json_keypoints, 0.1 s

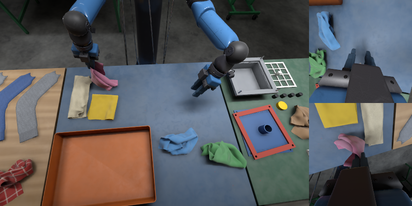R 315 -265 143, 0 -14 -99, 3 -99 14, 6. L 436 232 142, 19 -35 -92, -98 1 -21, 31. Base. Camera 738 10 704, -39 5 -92, 0 100 6
{"right": {"points": [314.6, -248.2, 261.6, 314.8, -251.9, 141.0, 315.5, -277.7, 144.5]}, "left": {"points": [412.8, 273.4, 251.8, 411.1, 232.2, 136.3, 460.8, 231.8, 146.9]}, "base": [0.0, 0.0, 0.000]}

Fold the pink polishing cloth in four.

{"right": {"points": [313.7, -245.0, 269.4, 316.0, -250.8, 149.2, 316.6, -270.6, 151.8]}, "left": {"points": [412.2, 273.9, 252.3, 410.7, 230.6, 137.5, 460.4, 230.8, 148.0]}}
